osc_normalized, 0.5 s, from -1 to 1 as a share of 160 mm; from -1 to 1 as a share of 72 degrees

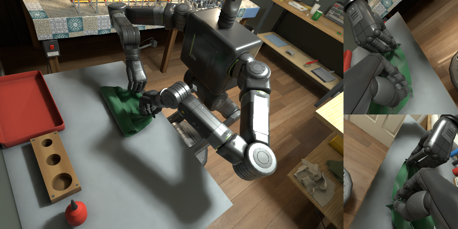R 350 -62 49, 0 0 -100, 9 100 0, 0, tips 16 37 123, 20 50 125, 4 45 125, -13 47 122, -28 49 109. L 357 68 48, 0 0 -100, -7 100 0, 0, tips 16 -36 123, 21 -50 125, 5 -45 124, -13 -47 122, -27 -49 110. Base. Camera 729 494 672, -52 -44 -73, -80 55 24

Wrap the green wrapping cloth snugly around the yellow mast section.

[0.081, -0.045, 0.148, 0.012, 0.093, 0.000, 1.00, 0.000, 0.000, 0.000, 0.000, 0.000, 0.000, 0.000, 0.000, 0.000, 0.000, 0.000, 0.000, 0.000, 0.000, 0.000, 0.079, -0.010, 0.151, -0.009, 0.101, 0.000, 1.00, 0.000, 0.000, 0.000, 0.000, 0.000, 0.000, 0.000, 0.000, 0.000, 0.000, 0.000, 0.000, 0.000, 0.000, 0.000, 0.000, 0.000, 0.000]
